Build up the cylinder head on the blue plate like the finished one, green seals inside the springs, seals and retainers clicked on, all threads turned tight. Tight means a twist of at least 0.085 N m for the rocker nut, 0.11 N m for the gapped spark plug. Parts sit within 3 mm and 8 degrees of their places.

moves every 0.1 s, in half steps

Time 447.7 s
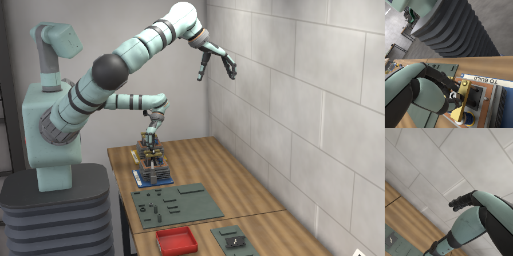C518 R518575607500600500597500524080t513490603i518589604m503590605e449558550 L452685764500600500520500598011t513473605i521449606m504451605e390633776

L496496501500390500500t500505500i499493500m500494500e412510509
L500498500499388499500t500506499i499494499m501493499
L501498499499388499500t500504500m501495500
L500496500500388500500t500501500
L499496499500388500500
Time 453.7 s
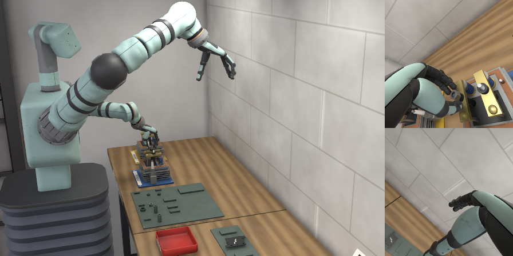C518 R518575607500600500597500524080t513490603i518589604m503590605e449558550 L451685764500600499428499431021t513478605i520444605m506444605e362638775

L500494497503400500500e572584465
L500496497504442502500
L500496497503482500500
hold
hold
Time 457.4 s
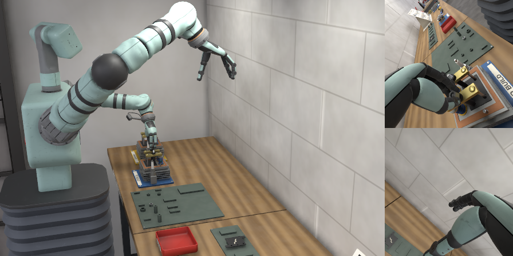C518 R518575608500600500597500524080t513490603i518589604m503590605e449558550 L452686764500600500464500593005t513470604i521452605m506452605e375630779

L497494497500610500500
L497494497501610501500t500492497i498505498m500504498
L496494496503608500500t501500500i500499500m501500500
L497494497t501501500m501499500
L496494498501470501500t501501500i500498500m500498500
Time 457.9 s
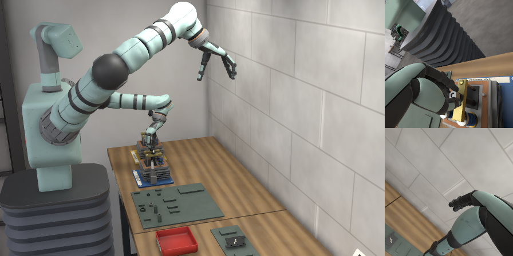C518 R519575607500600500597500524080t513490603i518589604m503590605e449558550 L452686764500600500550500586008t513472604i521450606m505451605e395632775

L493496498501410501500t500502500i500498500m500498500
L496498501500392500500t500502500i500498500m500497500
L496498501500388500500t500505500i500494500m500493500
L497496500500388500500i499495500m500494500
L500496500501388499500t500502500m500496500
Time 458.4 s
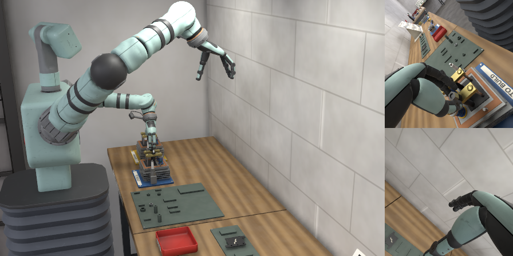C518 R518575607500600500597500524080t513490603i518589604m503590605e449558550 L451685764499600500459499591020t513477605i521445606m505445605e374630779

L501498499501388499500
L499498499500392497500e443450504
L499496499500400497500e462452503
L497496494499406499500e472494496
L499496493499406499500e473540489
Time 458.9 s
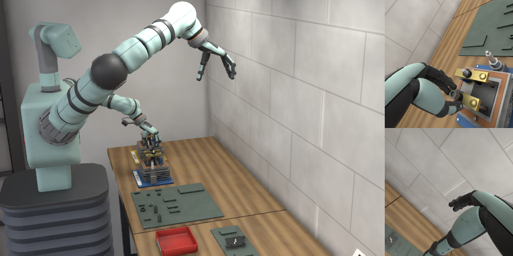C518 R518575607500600500597500524080t513490603i518589604m503590605e449558550 L451686764498600500401498516021t513478605i520444606m505444605e360620780

L500496497500398497500
L500496500502392496500
L500496500501388499500
L499494499501388499500
L500494497503398500500
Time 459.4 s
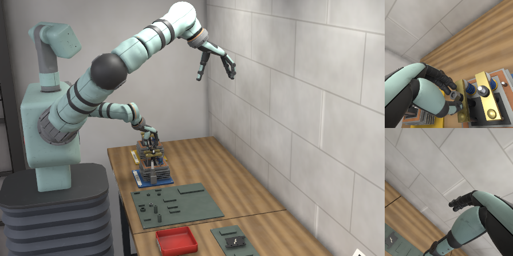C518 R518575607500600500597500524080t513490603i518589604m503590605e449558550 L451686764500600499434499424021t513478605i520444606m505444605e366641774

L500496497503438500500
L499496496
L497496497501496501500
hold
L496498498
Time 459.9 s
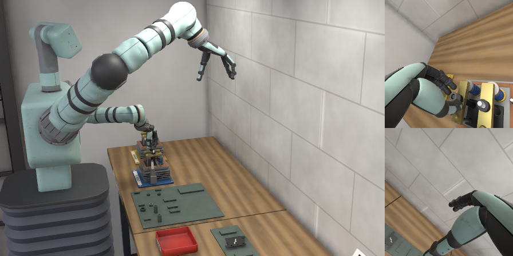C518 R518575607500600500597500524080t513490603i518589604m503590605e449558550 L452685764500600500458501409021t513478605i520444606m505444605e372647771

Lt500496500i500504500m500503500
Lt500494500i500506500m500505500
Li500506500m500505500
Lt500495500i500507500m500505500
Lt500500499i500507500m500505500
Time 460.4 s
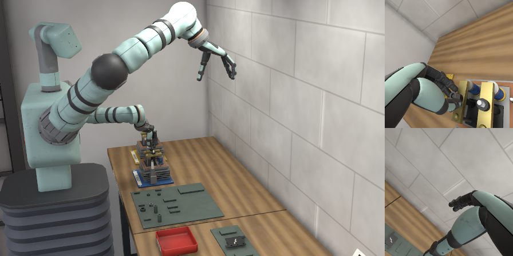C518 R518575607500600500597500524080t513490603i518589604m503590605e449558550 L452685764500600501458501409011t513473605i521450606m505449605e372648771

Li499502499m500505500
Lt500495499i499504498m500501499
Lt501488497i498506497m500503498
Lt502481494i498510496m499506496
Lt502481493i498510496
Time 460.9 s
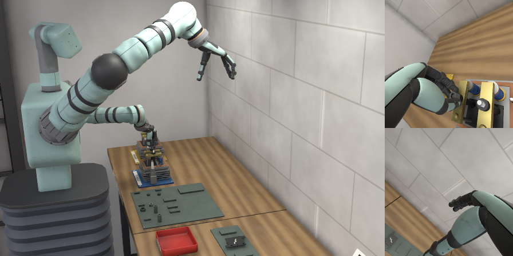C518 R518575607500600500597500524080t513490603i518589604m503590605e449558550 L452685764500600500458500409007t512471604i521452606m505451605e372648771

L497496500500508500500m499507497
L499498501500546500500t502483494m500507497
L497498503500588500500t502484494
L497496503499608499500
L497496500500610500500
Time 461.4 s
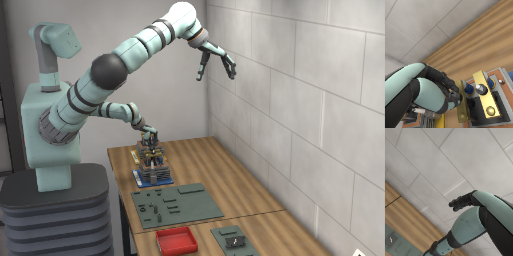C518 R518575607500600500597500524080t513490603i518589604m503590605e449558550 L452686764499600500417499445005t513470604i521453605m505452605e362635776

L499498499500608500500
L499498499499604499500e498428516
L500496500499598499500
L501494501501594499500
L500494500501596499500
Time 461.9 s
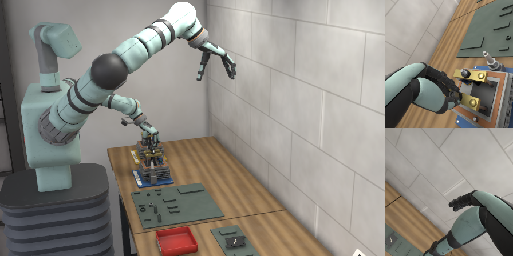C518 R518575607500600500597500524080t513490603i518589604m503590605e449558550 L451686764499600501407498537005t513469604i522452605m505451605e362620780

L500494500499604499500
L500494497496610498500
L500494497499612499500
L499494496500612500500
L499494496500610500500
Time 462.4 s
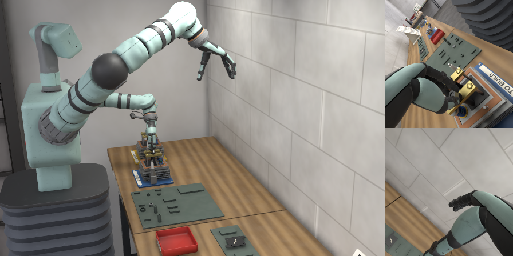C518 R518575608500600500597500524080t513490603i518589604m503590605e449558550 L452686765500600500483500599005t512469604i522453605m505451605e380631778

L497494494501610499500t501493498i498505499m500504498
L497494494501612499500t501500500i500499500m500501500
L497494497500562500500t500501500m500499500
L497494497501472501500i500498500m500498500
L494496497501412501500t500501500i500498500m500497500
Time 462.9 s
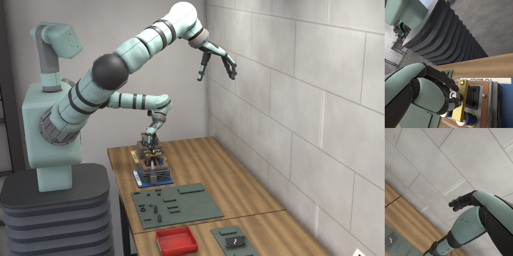C518 R519575607500600500597500524080t513490603i518589604m503590605e449558550 L452685764500600500538500592009t512472604i522451605m505450605e392631776

L496496498500392500500t500501500i500497500m500496500
L497498500499390499500t501504500i500493500m500495500
L500498500499390499500t502505500i499494500
L500496500500390500500t501504500
L499496499501390499500t500501500i499499500m501499500
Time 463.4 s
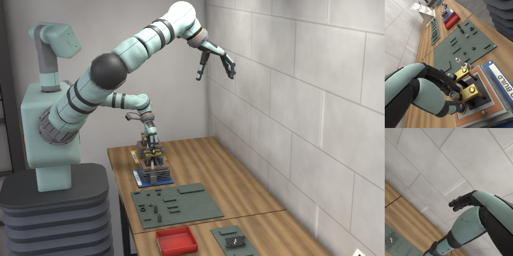C518 R518575607500600500597500524080t513490603i518589604m503590605e449558550 L451686764499600500440499580021t513478605i521444605m505445605e370627779

L499496499501394499500e443448504
L499496496500402497500
L499498493499408499500e473490498
L499498493499404499500e469562485
L499496499500396497500
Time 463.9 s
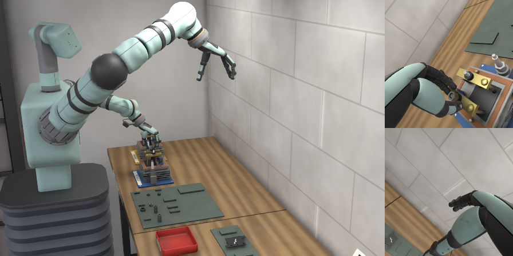C518 R518575607500600500597500524080t513490603i518589604m503590605e449558550 L451686763498600500400498498021t513477605i520444605m506444605e359624779

L500496503501392499500e511592476
L500496503501390499500
L500496500501388499500
L500496497503396500500
L500494497504438502500
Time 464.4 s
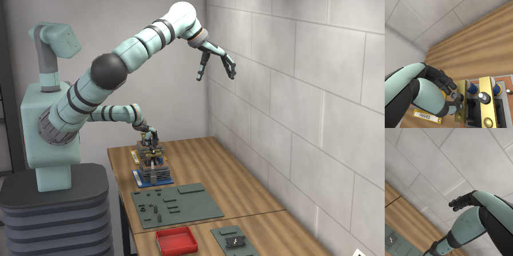C518 R518575607500600500597500524080t513490603i518589604m503590605e449558550 L452686764501600499450500414021t513477605i520444605m506444605e369647771

L500494497503480503500
L496498498501496501500
hold
hold
hold
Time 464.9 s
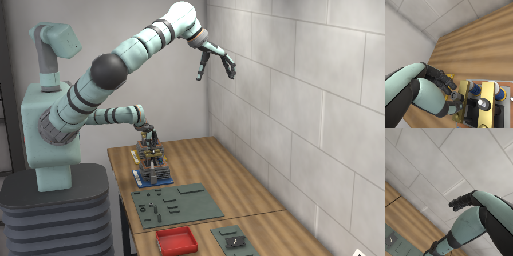C518 R518575607500600500597500524080t513490603i518589604m503590605e449558550 L451685764501600501458501409021t513477605i520444605m506444605e372649770

L499500499t500497500i500503500m500503500
Lt500495500i500505500m500505500
L499498499t500495500i500506500m500505500
Lt500495500i500506500m500505500
Lt500497500i499506500m500505500
